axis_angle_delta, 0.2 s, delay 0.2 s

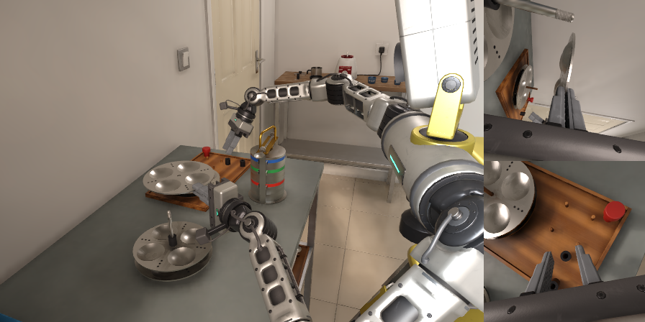R 542 -513 69, 45 22 -87, 43 -90 0, 34. L 525 -63 157, 76 -65 2, -2 2 100, 2. Base. Camera 302 654 581, 15 -89 -43, -99 -15 -2

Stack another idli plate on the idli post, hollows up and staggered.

right position: 0.0 0.0 0.0
left position: -1.6 9.2 1.4; rotation: 0.05 -0.01 1.00 3.2; gripper: 0.0
base: 0.0 0.0 0.0
